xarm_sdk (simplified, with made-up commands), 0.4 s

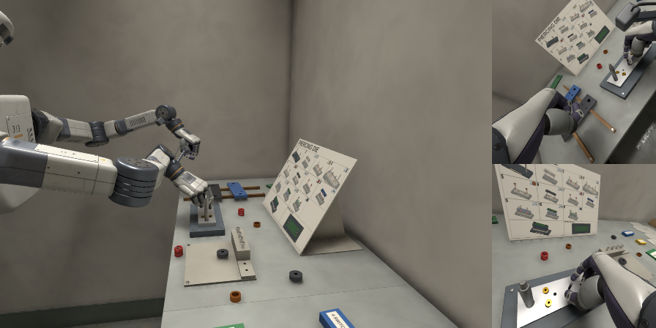R 603 92 841, 32 20 -93, 64 -76 5, 10, tips 15 29 124, 15 65 125, 7 44 74, -10 40 66, -22 39 59. L 593 358 944, 0 0 -100, -88 47 0, 0, tips 35 -65 102, 21 -42 64, 6 -41 64, -10 -38 59, -22 -38 55. Base. Camera 431 -903 1209, 30 93 -22, 95 -31 0
right.set_servo_cartesian([603.5, 92.2, 841.2, 176.8, -21.8, 41.4])
right.set_gripper_position(90)
right.move_thumb(14.8, 29.0, 124.3)
right.move_index(15.3, 64.7, 125.3)
right.move_middle(6.5, 43.6, 74.1)
right.move_ring(-9.5, 40.3, 65.6)
right.move_little(-21.5, 39.4, 59.3)
left.set_servo_cartesian([592.9, 358.2, 943.8, 180.0, -0.2, -118.2])
left.set_gripper_position(0)
left.move_thumb(34.8, -65.0, 101.8)
left.move_index(20.6, -41.9, 63.6)
left.move_middle(5.8, -40.6, 64.4)
left.move_ring(-9.8, -37.8, 58.5)
left.move_little(-21.9, -37.7, 54.6)
base.move(0.0, 0.0, 0.0)

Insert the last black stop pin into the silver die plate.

right.set_servo_cartesian([604.0, 93.1, 865.5, 175.2, -16.2, 47.2])
right.set_gripper_position(0)
right.move_thumb(15.0, 35.6, 122.6)
right.move_index(15.8, 56.8, 123.4)
right.move_middle(6.3, 43.6, 69.4)
right.move_ring(-9.7, 40.2, 61.5)
right.move_little(-21.0, 39.5, 56.2)
left.set_servo_cartesian([592.8, 358.2, 943.8, 180.0, -0.2, -118.2])
left.move_thumb(34.0, -66.0, 102.4)
left.move_index(20.7, -41.9, 63.6)
left.move_middle(5.9, -40.5, 64.4)
left.move_ring(-9.8, -37.8, 58.3)
left.move_little(-21.5, -37.7, 55.3)
base.move(0.0, 0.1, 0.0)
